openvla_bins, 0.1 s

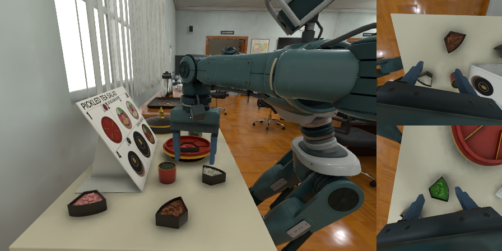R 46 -14 996, -1 96 28, -80 17 -58, 76. L 16 78 487, -1 95 30, -98 -8 20, 76. Base. Camera 359, 1 -96 -29

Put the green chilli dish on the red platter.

128 128 128 128 128 128 176 128 128 128 128 128 128 177 128 128 128
